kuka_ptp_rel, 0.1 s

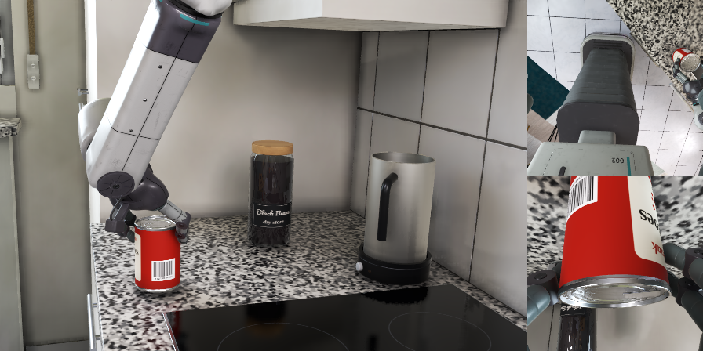R joints -16 105 -57 137 -39 -37 30, 289 -344 98, 61 12 -79, -19 98 0, 66, tips 0 -43 145, 12 41 146, -12 38 146. L joints 122 9 -84 67 -63 111 -25, 412 -50 608, 0 0 -100, 0 -100 0, 126, tips 0 75 145, 12 -74 147, -12 -74 147. Torso joints 448. Camera -459 -916 405, 87 44 -21, 46 -89 4

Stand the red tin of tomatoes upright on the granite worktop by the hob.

R: PTP_REL {A1 -0.09, A2 -0.37, A3 0.01, A4 -0.26, A5 -0.05, A6 0.00, A7 -0.17}
R: GRIP(51.1)
L: PTP_REL {A1 0.00, A2 0.04, A3 0.01, A4 0.05, A5 0.00, A6 0.00, A7 0.01}
